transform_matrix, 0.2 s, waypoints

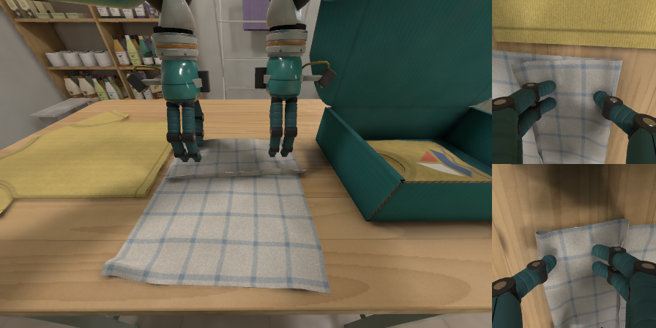R 478 -62 28, -14 -1 -99, -99 1 14, 43, tips 0 -30 145, 12 30 147, -12 30 147. L 466 102 25, -14 0 -99, 99 0 -14, 45, tips 0 33 146, 12 -30 147, -12 -30 147. Base. Head 0 40. Camera 193 0 209, 77 0 -64, 0 -100 0
right matrix: -0.005 -0.991 -0.136 0.478 -1.000 0.007 -0.011 -0.062 0.012 0.136 -0.991 0.028; gripper: 0.043; thumb: 0.000 -0.030 0.145; index: 0.012 0.030 0.147; middle: -0.012 0.030 0.147
left matrix: 0.004 0.991 -0.137 0.466 1.000 -0.004 0.002 0.102 0.001 -0.137 -0.991 0.025; gripper: 0.045; thumb: 0.000 0.033 0.146; index: 0.012 -0.030 0.147; middle: -0.012 -0.030 0.147
base: 0.000 0.000 0.000
head: 0.000 0.698

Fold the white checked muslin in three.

right matrix: -0.006 -0.993 -0.119 0.469 -1.000 0.007 -0.011 -0.062 0.012 0.119 -0.993 0.048; gripper: 0.036; thumb: 0.000 -0.024 0.144; index: 0.012 0.025 0.146; middle: -0.012 0.025 0.146
left matrix: 0.004 0.993 -0.120 0.458 1.000 -0.004 0.002 0.103 0.001 -0.120 -0.993 0.045; gripper: 0.036; thumb: 0.000 0.030 0.146; index: 0.012 -0.028 0.147; middle: -0.012 -0.028 0.147
